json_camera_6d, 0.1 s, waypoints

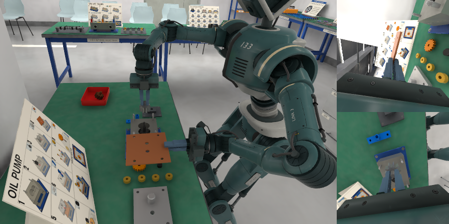R -98 -42 951, -4 85 52, 100 -1 9, 11. L -2 114 759, -99 4 -13, -4 85 52, 4. Base. Camera 638, 4 -85 -52
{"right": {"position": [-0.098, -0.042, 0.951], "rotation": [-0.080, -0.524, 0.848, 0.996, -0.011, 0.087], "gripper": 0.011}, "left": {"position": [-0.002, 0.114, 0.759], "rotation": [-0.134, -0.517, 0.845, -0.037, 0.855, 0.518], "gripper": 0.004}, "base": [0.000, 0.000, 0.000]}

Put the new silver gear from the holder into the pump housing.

{"right": {"position": [-0.101, 0.004, 0.939], "rotation": [-0.061, -0.520, 0.852, 0.997, 0.002, 0.072], "gripper": 0.000}, "left": {"position": [-0.002, 0.112, 0.759], "rotation": [-0.134, -0.519, 0.844, -0.050, 0.854, 0.518], "gripper": 0.000}, "base": [0.000, 0.000, 0.000]}
